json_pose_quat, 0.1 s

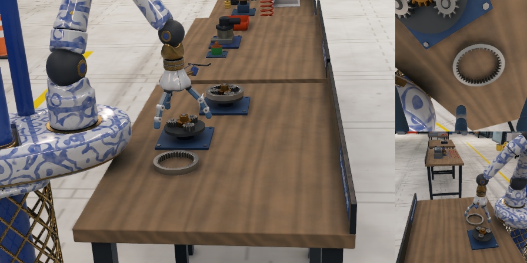R 356 -53 120, 0 0 -100, 3 -100 0, 142, tips 0 -91 141, 79 46 141, -79 46 141. Base. Camera -162 -1794 821, 29 88 -38, 94 -34 -6
{"arm": {"position": [0.356, -0.053, 0.120], "rotation": [0.002, 1.000, 0.017, 0.001], "gripper": 0.142, "thumb": [0.000, -0.091, 0.141], "index": [0.079, 0.046, 0.141], "middle": [-0.079, 0.046, 0.141]}, "base": [0.000, 0.000, 0.000]}

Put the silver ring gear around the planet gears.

{"arm": {"position": [0.335, -0.096, 0.103], "rotation": [0.002, 1.000, 0.017, -0.003], "thumb": [0.000, -0.092, 0.142]}}
